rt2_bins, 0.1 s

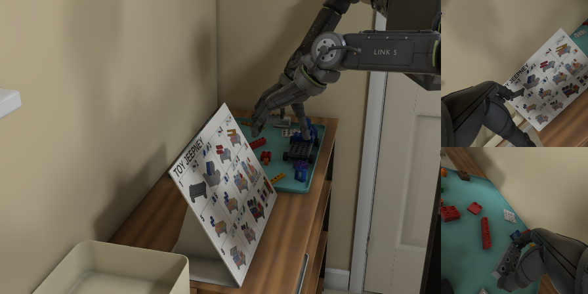R 353 -475 864, -1 -2 -100, 99 -11 0, 61, tips 13 4 105, 19 80 107, 5 76 105, -8 34 49, -18 33 44. L 482 258 1118, 0 0 -100, -91 42 0, 81, tips 13 10 103, 18 -89 104, 3 -90 105, -11 -90 102, -24 -88 86. Base. Camera 721 1302 1570, -10 -91 -41, -99 11 -1

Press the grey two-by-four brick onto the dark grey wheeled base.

0 114 137 128 128 128 118 109 128 128 128 128 128 128 128 128 128 128 128 128 128 129 127 128 128 128 128 128 128 0 128 128 128 128 128 128 128 128 128 128 128 128 128 128 128 128 128 128
